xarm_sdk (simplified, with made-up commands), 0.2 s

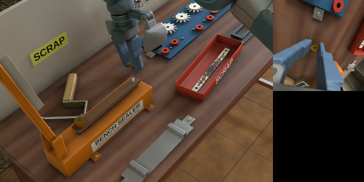R 683 166 26, -18 -8 -98, -90 -40 20, 22. Base. Camera -109 459 740, 68 -24 -69, -41 -91 -8
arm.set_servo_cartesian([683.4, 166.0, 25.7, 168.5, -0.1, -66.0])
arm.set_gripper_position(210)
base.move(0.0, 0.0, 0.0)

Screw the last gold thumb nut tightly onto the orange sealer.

arm.set_servo_cartesian([654.2, 178.5, 68.4, 168.7, -0.3, -66.0])
arm.set_gripper_position(155)
base.move(-0.1, 0.0, 0.0)
